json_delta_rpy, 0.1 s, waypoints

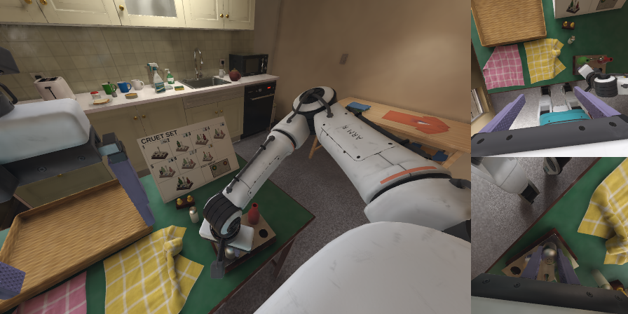R 329 -165 72, 10 -12 -99, 78 62 0, 35. L 325 48 397, 0 0 -100, 0 -100 0, 128. Base. Head -35 37. Camera 141 -50 605, 65 -46 -60, -58 -81 0

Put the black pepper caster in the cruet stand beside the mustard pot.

{"right": {"position": {"x": 0.0, "y": -0.1, "z": 0.0}, "rotation": {"roll": 0.0, "pitch": 0.3, "yaw": -0.1}, "grip": 0.35}, "left": {"position": {"x": 0.0, "y": 0.4, "z": -0.2}}, "base": {"forward": -0.1, "left": -0.2, "turn_left": 0.0}}
